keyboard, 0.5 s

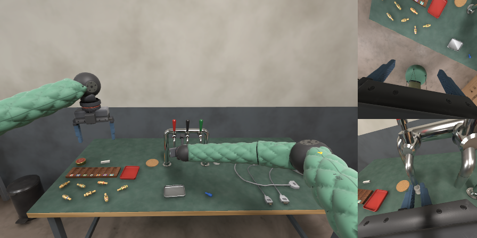R -24 574 920, -29 45 84, 95 0 33, 15. L -323 325 612, 0 100 0, 98 0 22, 110. Camera 1555, 0 37 93, 100 0 0

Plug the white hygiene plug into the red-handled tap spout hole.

R> r17 x5
